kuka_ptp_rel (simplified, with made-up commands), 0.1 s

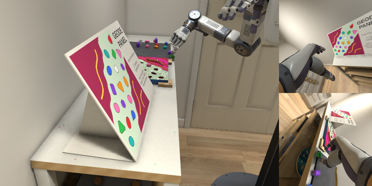R joints -31 21 77 99 91 -97 -112, 191 -593 897, 48 -21 -85, 59 80 14, 21, tips 15 22 124, 15 72 125, 6 44 74, -10 40 66, -21 39 60. L joints 125 17 -97 143 -113 99 -54, 381 22 1162, 35 0 -94, -94 -2 -35, 96, tips 15 12 123, 21 -106 124, 4 -106 125, -13 -107 122, -28 -104 102. Torso joints 739. Base. Camera 832 470 1257, -34 -82 -45, -93 37 2

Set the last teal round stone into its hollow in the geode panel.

R: PTP_REL {A1 0.06, A2 -0.16, A3 -0.48, A4 -0.34, A5 -0.41, A6 0.21, A7 -0.30}
R: GRIP(20.5)
